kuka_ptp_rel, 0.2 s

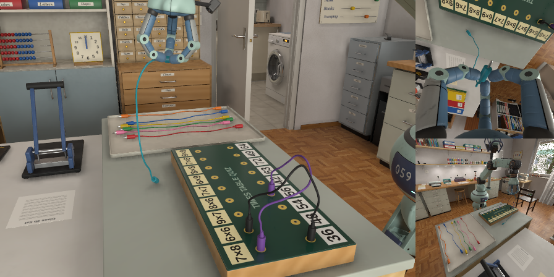R joints 7 42 46 0 79 -83, 663 -78 323, 13 -3 -99, 23 97 0, 13, tips 0 -17 132, 12 8 131, -10 7 131. Torso joints 302. Base. Camera 765 611 436, -24 -90 -37, -97 26 0

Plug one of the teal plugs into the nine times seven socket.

PTP_REL {A1 -5.05, A2 0.84, A3 -1.31, A4 -0.35, A5 1.62, A6 6.14}
GRIP(0.0)
